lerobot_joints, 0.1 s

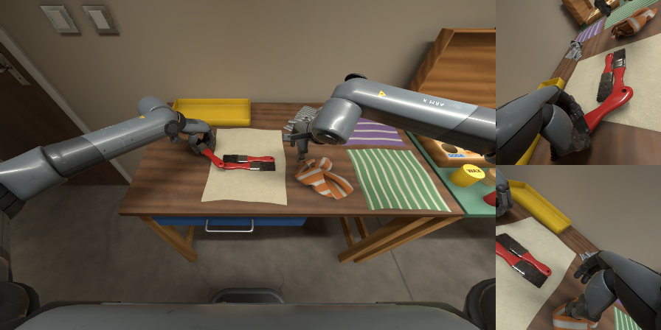R joints 61 75 -59 118 -124 68 -117, 526 -154 977, 1 0 -100, 100 0 1, 46, tips 17 16 123, 26 79 125, 6 78 124, -15 78 121. L joints 48 62 -57 102 76 -47 -4, 614 165 901, 0 0 -100, -65 76 0, 31, tips 17 -20 123, 25 -67 125, 6 -67 124, -14 -66 121. Torso joints 667. Base. Head 0 52. Camera 125 0 1415, 62 0 -79, 0 -100 0
{"right_j1.pos": 60.9, "right_j2.pos": 75.3, "right_j3.pos": -59.5, "right_j4.pos": 118.2, "right_j5.pos": -124.0, "right_j6.pos": 67.7, "right_j7.pos": -117.2, "right_grip.pos": 48, "right_thumb_x.pos": 16.8, "right_thumb_y.pos": 15.7, "right_thumb_z.pos": 123.4, "right_index_x.pos": 26.4, "right_index_y.pos": 78.5, "right_index_z.pos": 125.1, "right_middle_x.pos": 5.6, "right_middle_y.pos": 77.9, "right_middle_z.pos": 124.3, "right_ring_x.pos": -15.4, "right_ring_y.pos": 78.2, "right_ring_z.pos": 121.0, "left_j1.pos": 48.3, "left_j2.pos": 62.1, "left_j3.pos": -56.9, "left_j4.pos": 101.7, "left_j5.pos": 76.5, "left_j6.pos": -46.8, "left_j7.pos": -3.7, "left_grip.pos": 32, "left_thumb_x.pos": 17.1, "left_thumb_y.pos": -20.1, "left_thumb_z.pos": 123.5, "left_index_x.pos": 25.4, "left_index_y.pos": -67.3, "left_index_z.pos": 124.7, "left_middle_x.pos": 5.6, "left_middle_y.pos": -67.1, "left_middle_z.pos": 124.4, "left_ring_x.pos": -14.3, "left_ring_y.pos": -65.7, "left_ring_z.pos": 120.9, "t1.pos": 667.4, "forward.pos": 0.0, "left.pos": 0.0, "turn_left.pos": 0.0, "pan.pos": 0.1, "tilt.pos": 52.0}

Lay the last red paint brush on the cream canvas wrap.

{"right_j1.pos": 60.4, "right_j2.pos": 76.7, "right_j3.pos": -59.2, "right_j4.pos": 118.9, "right_j5.pos": -123.4, "right_j6.pos": 67.1, "right_j7.pos": -117.5, "right_grip.pos": 48, "right_thumb_x.pos": 16.8, "right_thumb_y.pos": 15.3, "right_thumb_z.pos": 123.4, "right_index_x.pos": 26.9, "right_index_y.pos": 78.6, "right_index_z.pos": 125.1, "right_middle_x.pos": 5.6, "right_middle_y.pos": 78.0, "right_middle_z.pos": 124.3, "right_ring_x.pos": -15.4, "right_ring_y.pos": 78.3, "right_ring_z.pos": 120.9, "left_j1.pos": 47.1, "left_j2.pos": 61.3, "left_j3.pos": -57.9, "left_j4.pos": 106.0, "left_j5.pos": 64.5, "left_j6.pos": -47.0, "left_j7.pos": 13.2, "left_grip.pos": 16, "left_thumb_x.pos": 17.8, "left_thumb_y.pos": -33.8, "left_thumb_z.pos": 121.0, "left_index_x.pos": 24.4, "left_index_y.pos": -59.4, "left_index_z.pos": 122.8, "left_middle_x.pos": 5.6, "left_middle_y.pos": -63.4, "left_middle_z.pos": 123.3, "left_ring_x.pos": -14.2, "left_ring_y.pos": -63.6, "left_ring_z.pos": 120.1, "t1.pos": 667.4, "forward.pos": 0.0, "left.pos": 0.0, "turn_left.pos": 0.0, "pan.pos": 0.2, "tilt.pos": 51.9}
